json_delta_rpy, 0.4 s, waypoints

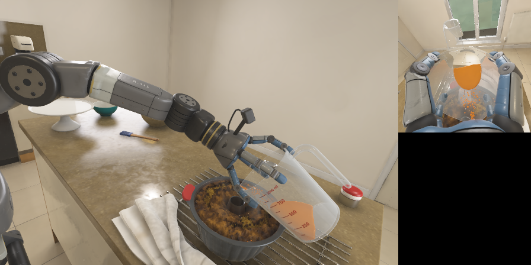R 488 -523 1154, 29 -88 -37, -61 13 -78, 113, tips 0 -61 124, 61 0 124, 0 66 124, -61 0 124. Camera 110 -634 1384, 71 58 -39, 67 -74 10

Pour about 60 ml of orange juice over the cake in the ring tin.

{"arm": {"position": {"x": -24.2, "y": 88.3, "z": 26.4}, "rotation": {"roll": 13.4, "pitch": 4.5, "yaw": -0.2}, "grip": 0.78, "thumb": {"thumb_x": -2.0, "thumb_y": 31.0, "thumb_z": 0.0}, "index": {"index_x": -34.0, "index_y": -14.0, "index_z": 0.1}, "middle": {"middle_x": -13.0, "middle_y": -22.1, "middle_z": 4.0}, "ring": {"ring_x": 50.0, "ring_y": -13.0, "ring_z": -8.0}}}
